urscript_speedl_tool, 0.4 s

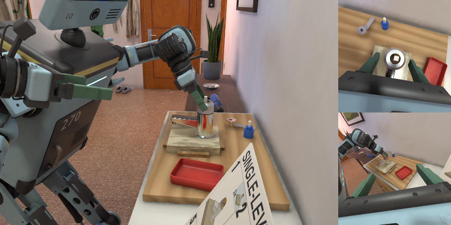R -152 146 522, 75 29 59, 62 0 -79, 110. L 110 298 867, 53 85 -6, -12 0 -99, 77. Base. Camera 470, 0 36 93, 100 1 0

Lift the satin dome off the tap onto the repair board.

speedl(in_tool([0.000, 0.000, 0.000, 0.00, 0.00, 0.00]), a=5) # right
rq_move(0) # right
speedl(in_tool([0.001, 0.000, 0.031, 0.00, 0.00, 0.00]), a=5) # left
rq_move(77) # left
set_base([0.000, 0.000, 0.000])
